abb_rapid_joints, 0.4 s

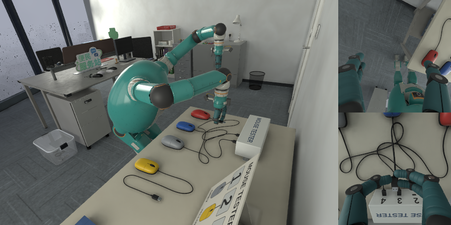R joints 124 82 -81 105 106 -92 -22, 505 -261 93, -3 -1 -100, 30 95 -2, 7, tips 0 -14 129, 12 7 131, -12 13 131. L joints 151 71 -90 98 -59 99 -30, 479 165 237, 0 0 -100, 0 -100 0, 126, tips 0 75 145, 12 -74 147, -12 -74 147. Torso joints 334. Base. Camera 506 -1055 589, -26 83 -48, 96 26 -8
T_ROB_R: MoveAbsJ [123.9,81.9,-81.2,105.2,105.6,-91.8,-21.7], vmax, fine, tool0;
T_ROB_R: g_MoveTo 6.5;
T_ROB_R: Set_thumb [0.0,-13.8,129.4];
T_ROB_R: Set_index [11.5,6.9,131.0];
T_ROB_R: Set_middle [-11.5,12.8,131.0];
T_ROB_L: MoveAbsJ [151.0,70.5,-89.7,98.2,-58.7,99.2,-29.6], vmax, fine, tool0;
T_ROB_L: g_MoveTo 126.1;
T_ROB_L: Set_thumb [0.0,75.1,145.4];
T_ROB_L: Set_index [11.5,-74.0,146.6];
T_ROB_L: Set_middle [-11.5,-74.0,146.6];
Set_torso [334.4];
Set_base [0.0,0.0,0.0];

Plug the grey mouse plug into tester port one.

T_ROB_R: MoveAbsJ [125.8,65.7,-82.7,91.1,104.7,-90.2,-19.7], vmax, fine, tool0;
T_ROB_R: g_MoveTo 0.0;
T_ROB_R: Set_thumb [0.0,0.5,120.6];
T_ROB_R: Set_index [11.5,-5.4,123.2];
T_ROB_R: Set_middle [-11.5,-0.6,124.1];
T_ROB_L: MoveAbsJ [150.8,70.5,-89.7,98.3,-58.7,99.1,-29.6], vmax, fine, tool0;
Set_base [-0.1,0.0,0.0];
